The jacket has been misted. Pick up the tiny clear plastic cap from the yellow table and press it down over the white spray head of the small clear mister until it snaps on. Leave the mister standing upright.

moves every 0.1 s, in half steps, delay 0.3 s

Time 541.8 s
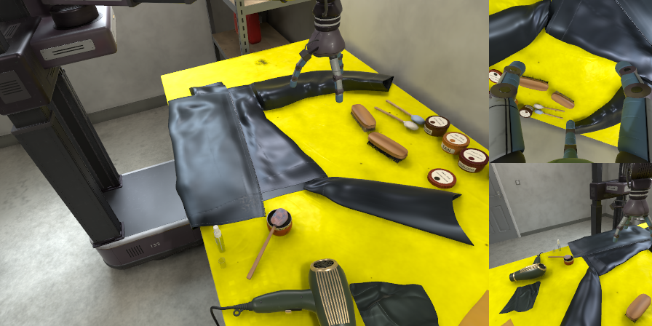C541 R537616447500600500470500595142t500418647i571541647m429541647e514555458

hold
R495500493t500506500i495497500m505497500
R484500479498502499500t500512500i490494500m510494500
R468500459496502495500t500511500i490494500m510494500
R453500441492504493500t500509499i491495499m509495499
R439498424491504492500t500506500i491495500m509495500
R431498411491504492500t500505500i490495500m510495500
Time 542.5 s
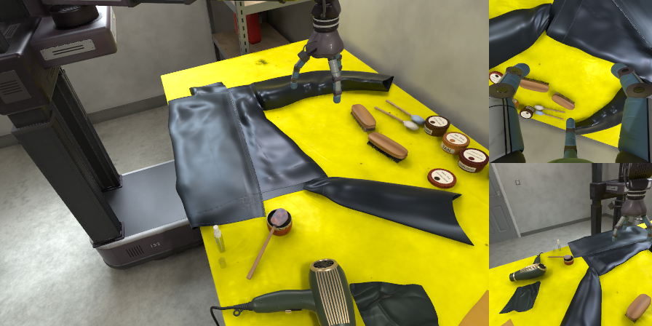C541 R536616445500600499471501596130t500427647i563537647m437537647e513555457

R425498405491506492500t500506500i490494500m510494500
R424498402489506491500t500507500i490494500m510494500
R423496404489506491500t500508500i490494500m510494500
R424496402488506493500t500508500i490494500m510494500
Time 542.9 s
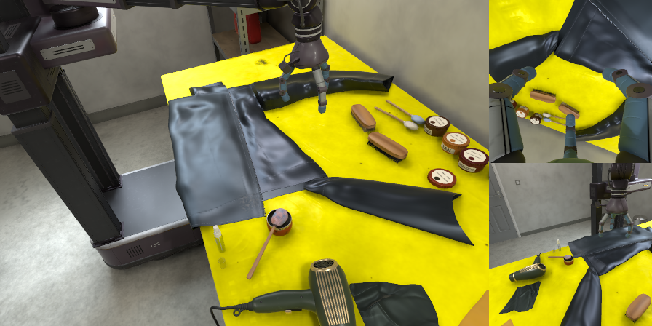C541 R524616430505600494473507596108t500435647i552530647m448530647e501555448

R424494402488506493500t500508500i490494500m510494500
R424494402489506491500t500508500i490494500m510494500
R423494404489506491500t500509500i489494500m511494500
R424494402489506491500t500510500i489494500m511494500
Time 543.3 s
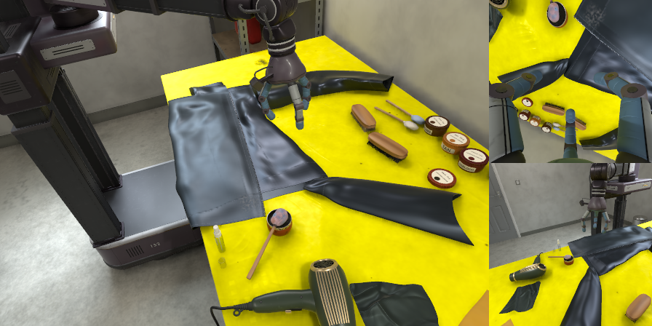C541 R510615412510599487478515596083t500445647i541524647m459524647e485554436

R426492403488506493500t500512500i490494500m510494500
R426492403489504491500t500512500i495497500m505497500
R425492405489504491500t500512500i496498500m504498500
R423490404489506491500t500506500
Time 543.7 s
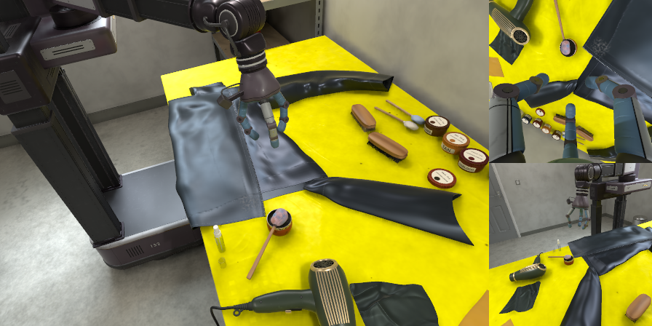C541 R498614396515597480482522596061t500454647i530517647m470517647e470554424

R424490402488506493500t500509497i486492494m514492494
R424490402488506493500t500503500i499499500m501499500
R429490407489506491500t500505499i496497498m504497498
R434490414491506492500t500512497i490494495m510494495
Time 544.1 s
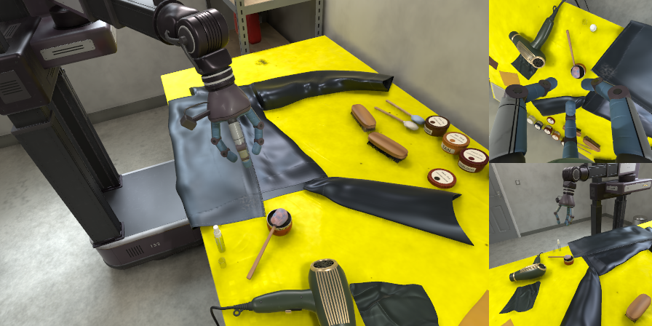C541 R482612375520594472487531594041t500468647i523514647m477514647e455554412

R445492430492504493500t500501500i504503501m496503501
R458494449493502496500
R476496470i510506504m490506504
R489498487
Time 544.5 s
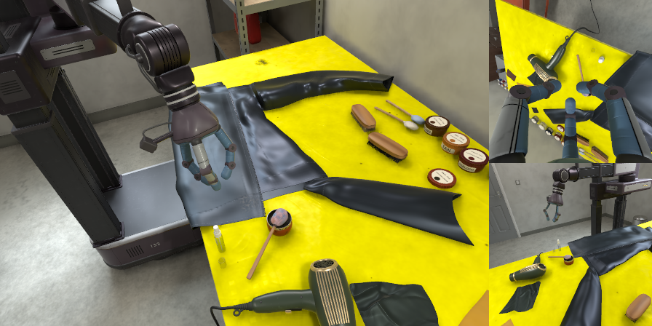C541 R469610357523591466492537593020t500478644i514508643m486508643e442554401

Rt500499501
hold
hold
hold
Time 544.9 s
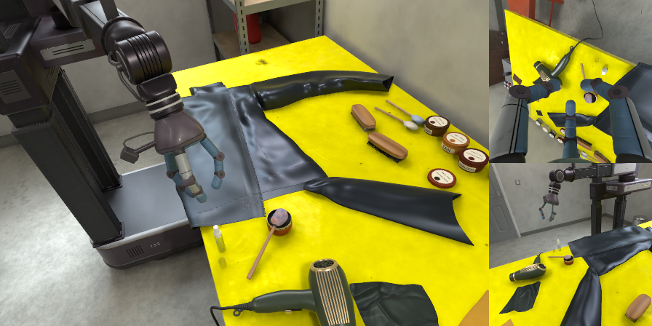C541 R465610352524590463493539592038t500473646i523514646m477514646e436554396

R500504500
R500514500e500514500
R500528500e500528500
R500542500e503540499
R500556500e504548498
R500564500e506552494
R500564500e505552496
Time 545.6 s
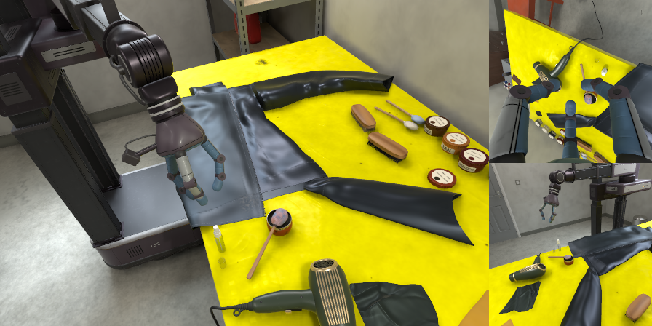C541 R465612352524590463493539592038t500473647i523514646m477514646e436557396

R500564500e504552498
R500560500e502552501
R500560500e502552501
R500560500e502552501
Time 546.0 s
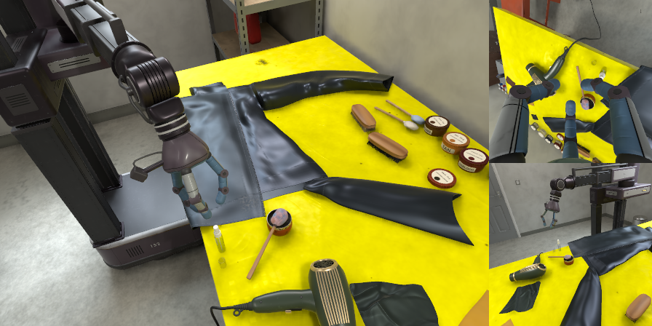C541 R464622352523590464493538592038t500473647i523514646m477514646e436566395

R500560500e502552501
R500560500e502552501
R500560500e503552499
R500556500e499552502
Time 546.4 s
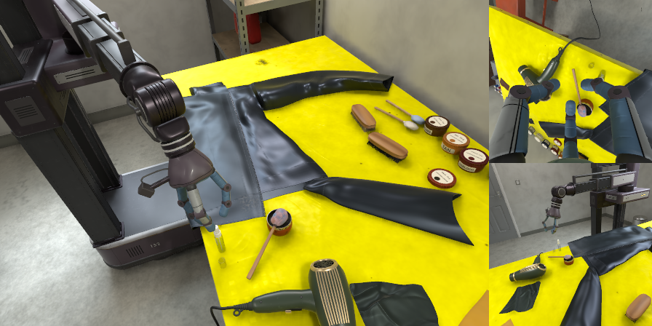C541 R464632352523591464493538592038t500473647i523514646m477514646e437576395

R500548500e496552507
R500532500e497536505
hold
hold
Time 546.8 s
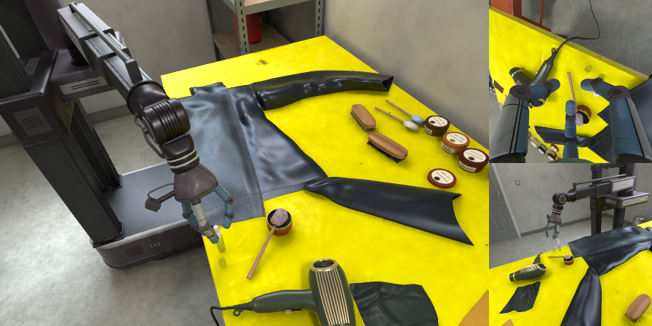C541 R465642352523590464493538592038t500473647i523514646m477514646e436586395

hold
R500504500505502503500
R499512497512502507500
R500518496520500514500
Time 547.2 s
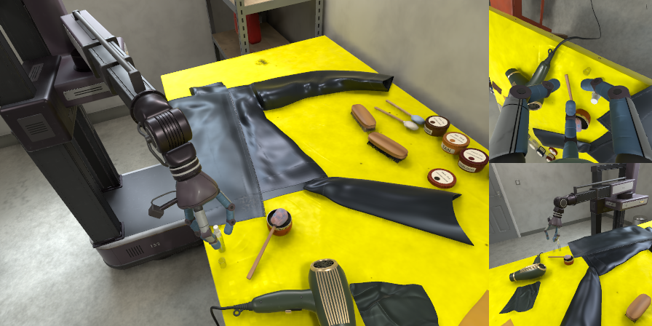C541 R465646352524590463493539592038t500473647i523514646m477514646e436591396

R498522495525500517500
R498522495529500518500
R497518494529500518500
R498514492530500519500
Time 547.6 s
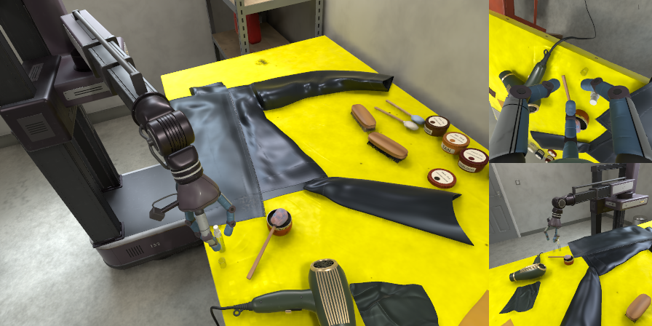C541 R464648352520593469493533594038t500473647i523514646m477514646e438591392

R497510494529500518500
R498504495525500517500
R499502497518500513500
R499500497
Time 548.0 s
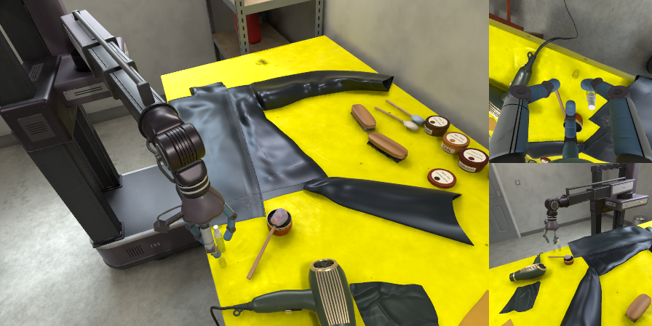C541 R464652351509599487490514598038t500473647i523514646m477514646e445591380

hold
R500500500502500501500
hold
hold
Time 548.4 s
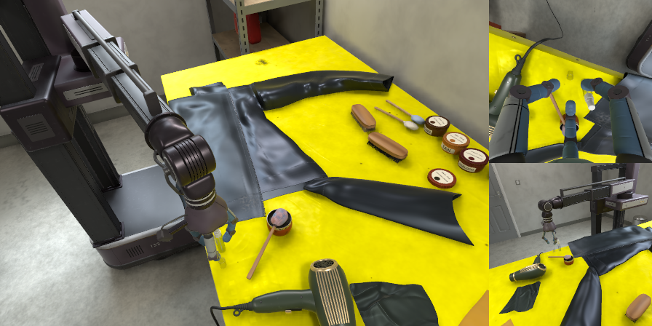C541 R463653351500600499489501599038t500473647i523514646m477514646e449591372

hold
R500508500e500510500
R500526500e500526500
R500544500e500542500
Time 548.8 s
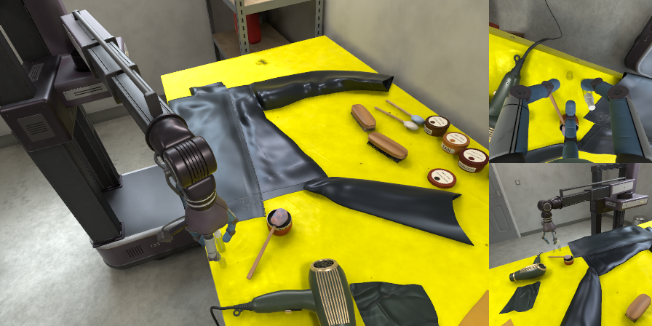C541 R463653351500600500489500599038t500473647i523514646m477514646e450591372

R500558500e500550500
R500564500e500552500
R500562500e500552500
R500556500e500552500
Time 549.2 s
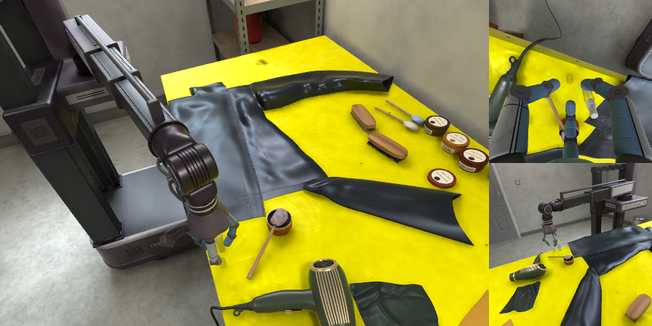C541 R463658351500600500489500599038t500473647i523514646m477514646e450595372

R500540500e500540500
hold
hold
hold
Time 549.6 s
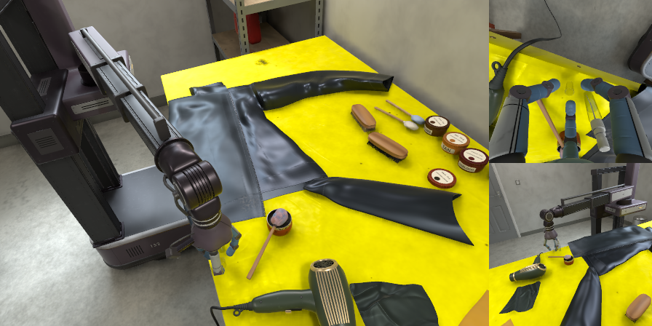C541 R463668351500600500489500599038t500473647i523514646m477514646e450605372

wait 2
Rt500505500i496497500m504497500
Rt500511500i491495500m509495500
Rt500512500i490494500m510494500
Rt500503499i496498499m504498499
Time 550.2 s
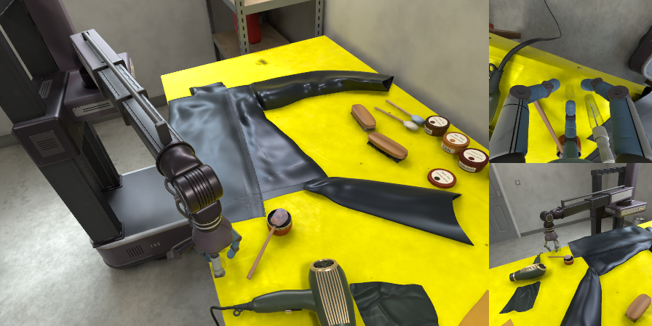C541 R463669351500600500489500599038t500473647i523514646m477514646e450608372

Rt500501500i499499500m501499500
Rt500501500i499499500m501499500
Rt500506499i495497498m505497498
Rt500501500i499499500m501499500
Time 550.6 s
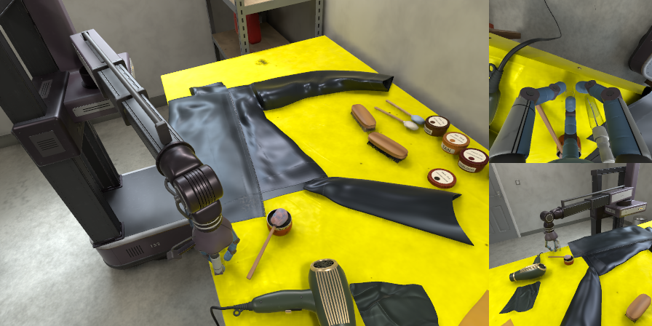C541 R463669351500600500489500599018t500483647i515509647m485509647e450608372

Rt500501499i499499499m502499499
Rt500504498i496498498m505497498
Rt500508497i491495496m509495496
Rt500507497
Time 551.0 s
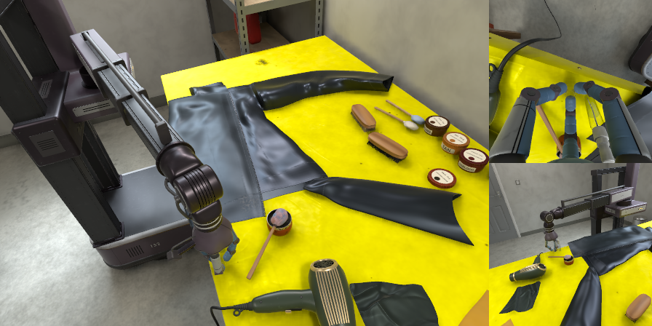C541 R463669351500600500489500599015t500485646i513507646m486508646e450608372

Rt500504498i495497498m506496497
hold
hold
R500498500
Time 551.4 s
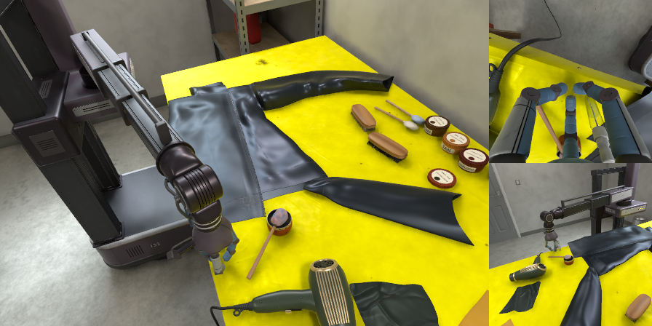C541 R463669351500600500489500599013t500486646i512507645m487508646e450608372

R500488500e500488500
R500472500e500472500
R500454500e500458500
R500440500e500450500
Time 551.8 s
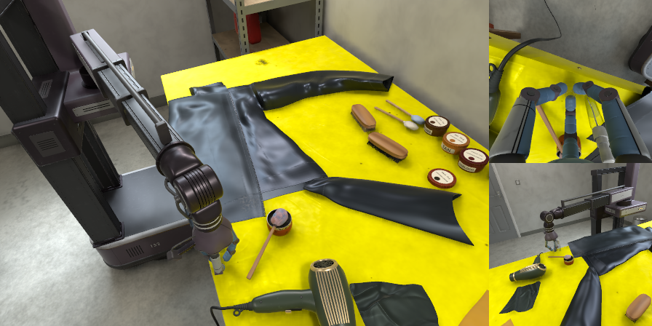C541 R463669351500600500489500599013t500485646i512506646m487508646e450608372

R500436500e500448500
R500434500e499448502
R500434500e499448502
R500436500e499448502
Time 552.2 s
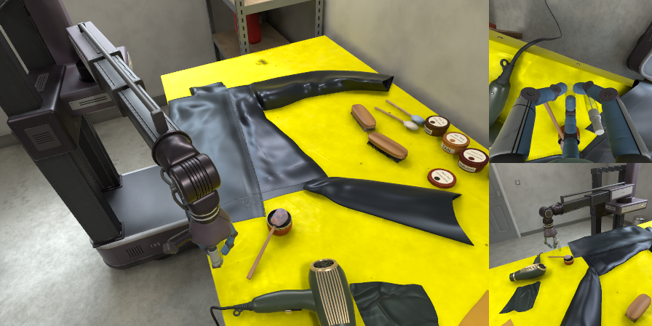C541 R463661350500600500489500599013t500485646i512506646m487508646e450601372

R500434500e499448502
R500436500e499448502
R500442500i495498497m506495496e499448502
R500456500e499456502
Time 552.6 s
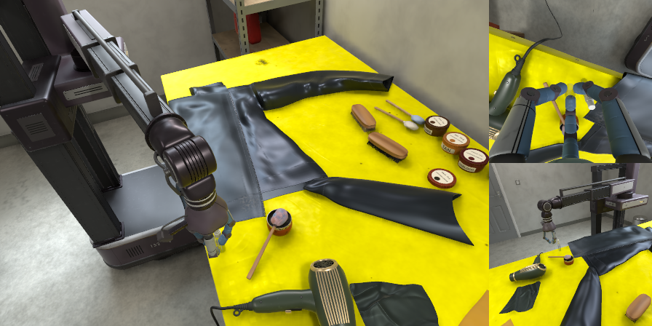C541 R463651350500600500489500599013t500485646i512506646m487508646e450591372

hold
hold
hold
R497500542
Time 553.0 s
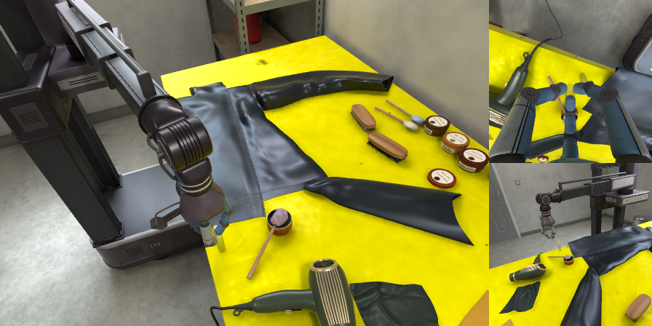C541 R463642350500600500489500599013t500485646i512507645m487507646e450581372

R495500578
R495498573
hold
hold
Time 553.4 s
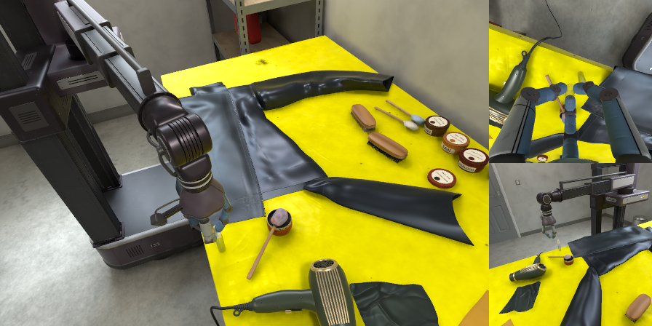C541 R463642354500600500489500599013t500485646i512507645m487507645e449580373

hold
hold
hold
hold
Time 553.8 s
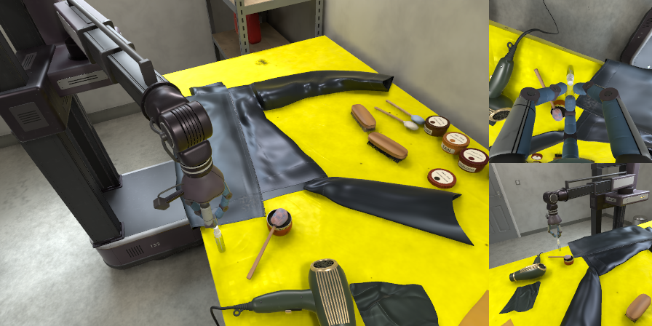C541 R462642361500600500489500599013t500485646i512507645m487507645e448580382

R500500500
R500502500
R500504500
R500506500
R500508500
R500508500
